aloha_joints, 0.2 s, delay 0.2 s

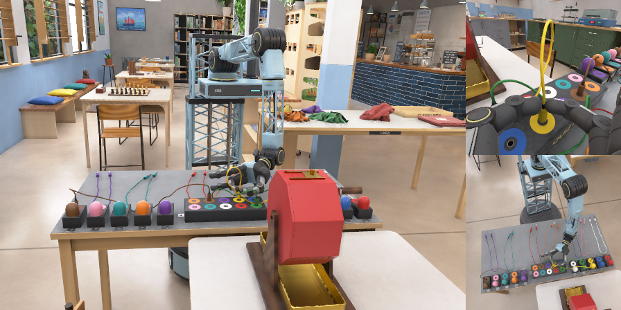R joints -6 73 0 99 56 -71 83, 825 -144 84, 64 -73 -25, -75 -66 0, 4, tips 0 -15 158, 30 120 161, 0 12 160, -30 124 157. Torso joints 641. Base. Camera 1984 -549 614, -91 29 -31, 30 95 4
[-0.098, 1.279, 0.000, 1.733, 0.985, -1.247, 1.454, 0.02, 0.000, -0.015, 0.158, 0.030, 0.120, 0.161, 0.000, 0.012, 0.160, -0.030, 0.124, 0.157, 0.641, 0.000, 0.000, 0.000]

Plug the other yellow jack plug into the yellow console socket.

[-0.097, 1.304, 0.000, 1.714, 0.983, -1.247, 1.456, 0.00, 0.000, 0.007, 0.142, 0.030, 0.111, 0.168, 0.000, -0.023, 0.132, -0.030, 0.112, 0.167, 0.640, 0.000, 0.000, 0.000]
